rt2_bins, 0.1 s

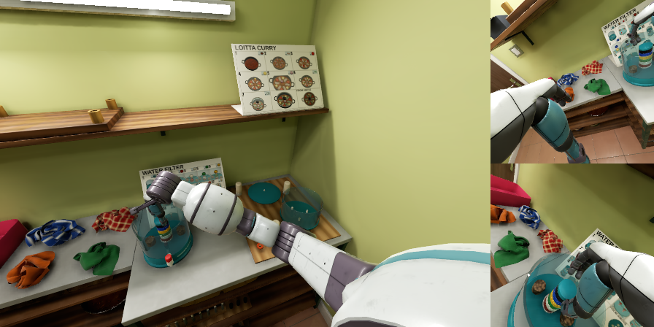R 752 -36 195, 7 1 -100, 98 17 7, 59, tips 21 15 153, 34 94 155, 9 95 154. L 550 372 286, 0 0 -100, -100 0 0, 119, tips 21 13 152, 30 -130 154, 6 -130 154. Base. Head -33 31. Camera 119 -49 761, 72 -47 -52, -55 -84 0

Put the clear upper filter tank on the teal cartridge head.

0 125 119 134 128 128 122 130 128 128 128 128 128 128 128 128 128 128 128 128 128 128 128 0 128 128 128 128 128 128 128 128 128 128 128 128 128 128
